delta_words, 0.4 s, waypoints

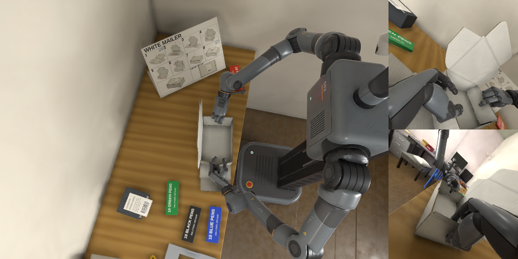R 121 1255 490, -12 97 -23, -30 -25 -92, 7, tips 16 27 123, 24 53 122, 6 48 64, -14 43 56. L 114 1241 273, 20 17 96, 97 -18 -17, 13, tips 20 -25 123, 25 -65 124, 6 -44 73, -13 -41 65. Base. Camera 1309, -1 94 33, 100 1 0

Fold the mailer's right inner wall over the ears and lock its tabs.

R left 1 down 3 near 1 tipnear 9 cw 4 tipleft 2 close 6t503516496i500498499m500497500r500500500 L left 1 down 8 near 1 tipright 1 open 5t497502500i500495501m500500500r500500500 B500500500
